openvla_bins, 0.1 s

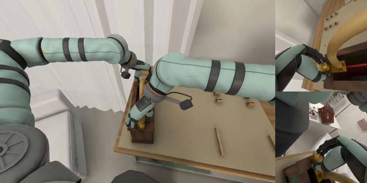R 12 106 407, 7 65 76, -90 37 -24, 26, tips 13 20 105, 20 59 105, 5 59 105. L 27 -48 541, 6 65 75, -88 39 -26, 26, tips 12 -20 104, 20 -59 105, 6 -58 105. Base. Head 27 42. Camera 547, -7 -65 -76

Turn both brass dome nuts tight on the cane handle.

128 128 128 128 128 128 53 128 130 128 127 127 128 128 128 128 128 127 128 127 127 126 59 128 127 128 128 129 128 128 129 128 128 128 128 128 128
